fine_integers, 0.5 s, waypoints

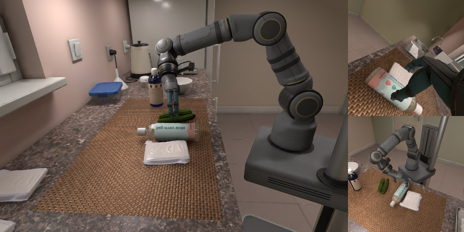R 387 251 99, -18 10 -98, -42 89 17, 70, tips 13 -2 104, 18 81 105, 3 81 105. Camera 95 755 350, 46 -78 -42, -87 -50 -4
38670,25115,9899,6672,-29022,-2146,7023,1255,-197,10426,1776,8113,10533,348,8057,10525

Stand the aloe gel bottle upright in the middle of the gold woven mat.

39514,25709,5899,6674,-29022,-2149,7078,1272,-223,10422,1770,8133,10529,346,8060,10525
